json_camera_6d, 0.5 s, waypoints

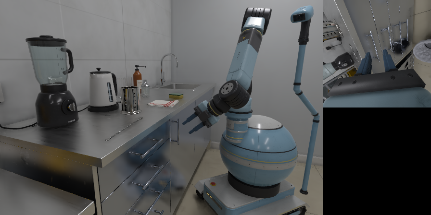R 115 80 807, -66 57 49, 58 80 -15, 35. Camera 407, -2 -97 -23
{"arm": {"position": [0.115, 0.080, 0.807], "rotation": [0.477, -0.180, 0.860, 0.576, 0.803, -0.152], "gripper": 0.035}}

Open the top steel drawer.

{"arm": {"position": [-0.012, 0.163, 0.844], "rotation": [0.407, -0.218, 0.887, 0.541, 0.840, -0.042], "gripper": 0.035}}
